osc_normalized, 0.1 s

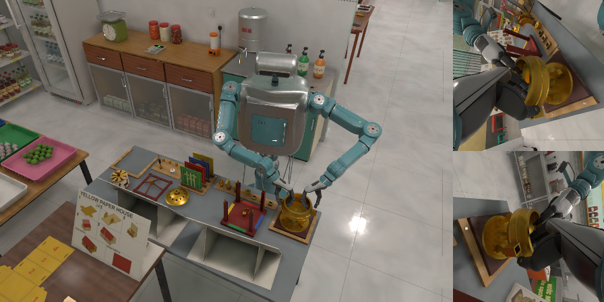R 510 161 143, 46 12 -88, -15 99 5, 28, tips 15 25 124, 20 68 125, 4 68 125. L 492 293 147, 45 12 -88, -15 99 6, 27, tips 15 -25 124, 22 -68 125, 4 -68 125. Base. Camera 1635 196 1404, -73 -22 -64, -28 96 -1

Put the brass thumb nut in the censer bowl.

[-0.001, 0.000, 0.037, 0.000, 0.000, 0.000, 0.42, 0.000, 0.000, 0.000, 0.000, 0.000, 0.000, 0.000, 0.000, 0.000, 0.000, 0.000, 0.006, 0.000, 0.000, 0.000, 0.43, 0.000, 0.000, 0.000, 0.000, 0.000, 0.000, 0.000, 0.000, 0.000, 0.000, 0.000, 0.000]
